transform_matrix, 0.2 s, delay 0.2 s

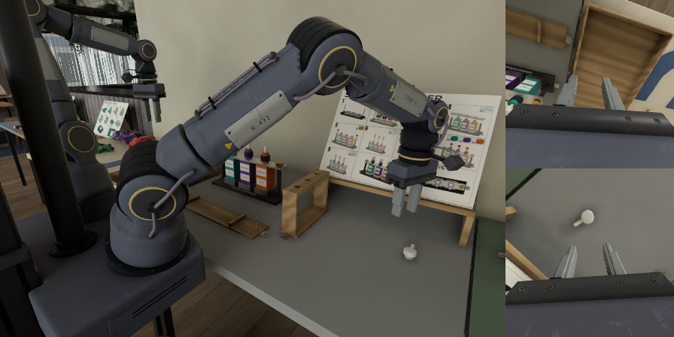R 517 -517 119, 0 0 -100, -90 44 0, 41. L 372 297 280, 0 0 -100, -19 98 0, 38. Base. Camera -163 -608 444, 72 60 -35, 63 -77 -2
right matrix: -0.437 -0.899 -0.003 0.517 -0.899 0.437 0.002 -0.517 -0.001 0.004 -1.000 0.119; gripper: 0.041
left matrix: -0.983 -0.186 0.004 0.372 -0.186 0.983 -0.003 0.297 -0.003 -0.003 -1.000 0.280; gripper: 0.038
base: 0.000 0.000 0.000

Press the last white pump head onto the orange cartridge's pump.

right matrix: -0.818 -0.575 0.003 0.509 -0.575 0.818 0.000 -0.537 -0.003 -0.001 -1.000 0.102
left matrix: -0.983 -0.186 0.004 0.372 -0.186 0.983 -0.003 0.297 -0.003 -0.004 -1.000 0.280
